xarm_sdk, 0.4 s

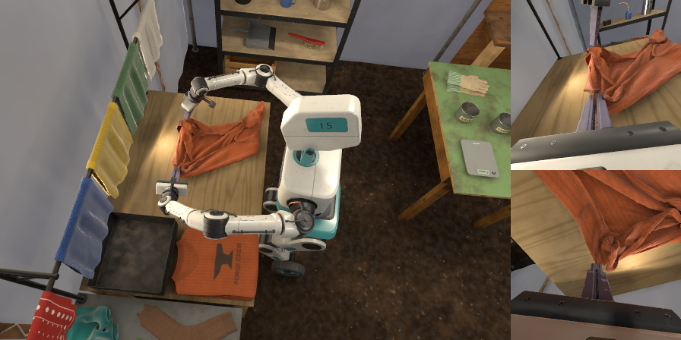R 641 -264 916, 34 -2 -94, 35 93 11, 2. L 615 18 873, 18 -85 -49, -98 -16 -9, 5. Base. Camera 203 672 2304, 3 -46 -89, -98 -18 6
right.set_servo_cartesian([640.6, -264.0, 916.1, 173.6, 18.7, 157.3])
right.set_gripper_position(11)
left.set_servo_cartesian([615.5, 18.1, 873.5, -170.0, -59.8, -89.6])
left.set_gripper_position(35)
base.move(0.0, 0.0, 0.0)

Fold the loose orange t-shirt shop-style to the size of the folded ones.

right.set_servo_cartesian([637.4, -291.8, 936.0, 176.9, 19.2, 160.8])
right.set_gripper_position(7)
left.set_servo_cartesian([615.4, 18.1, 873.6, -170.1, -59.8, -89.6])
left.set_gripper_position(44)
base.move(-0.3, 0.0, 0.0)
